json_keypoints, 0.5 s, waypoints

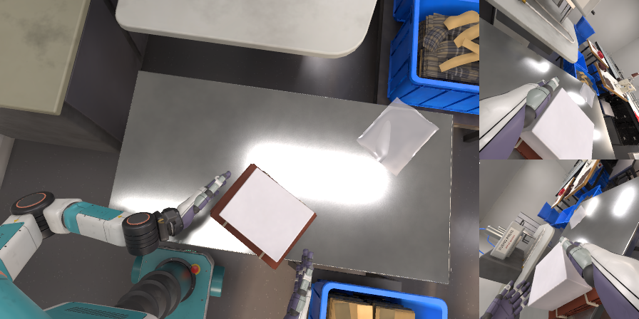R 187 -353 181, 67 74 -7, 69 -66 -30, 24, tips 56 104 74, 27 140 92, 5 145 102, -17 142 92, -39 120 81. L 318 -227 196, -8 -96 -25, -88 -5 47, 26, tips 56 -104 74, 26 -139 93, 4 -150 97, -17 -141 94, -39 -119 83. Camera 282 -244 1009, 19 2 -98, 15 -99 1
{"right": {"points": [106.2, -441.8, 189.7, 171.5, -338.7, 187.7, 201.6, -367.3, 174.5], "thumb": [55.9, 103.8, 74.5], "index": [27.0, 140.2, 92.5], "middle": [4.5, 144.7, 102.2], "ring": [-17.3, 142.1, 92.2], "little": [-39.1, 120.1, 81.1]}, "left": {"points": [327.6, -111.4, 226.5, 297.2, -228.2, 207.0, 337.9, -226.1, 185.5], "thumb": [55.6, -103.7, 74.3], "index": [26.4, -139.5, 92.6], "middle": [4.4, -150.0, 96.7], "ring": [-17.4, -140.9, 93.5], "little": [-38.9, -118.9, 83.0]}}

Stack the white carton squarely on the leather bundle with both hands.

{"right": {"points": [49.8, -432.5, 261.2, 114.1, -328.6, 260.0, 145.9, -358.6, 246.1], "thumb": [56.0, 104.0, 74.6], "index": [27.0, 139.7, 93.1], "middle": [4.6, 150.3, 95.8], "ring": [-17.2, 141.0, 92.8]}, "left": {"points": [318.3, -83.7, 298.7, 287.9, -200.4, 279.2, 328.3, -198.4, 257.8], "thumb": [55.3, -104.1, 74.4], "index": [26.5, -139.4, 92.6], "middle": [4.4, -149.9, 96.8], "ring": [-17.4, -141.9, 92.7], "little": [-40.0, -120.3, 80.5]}}
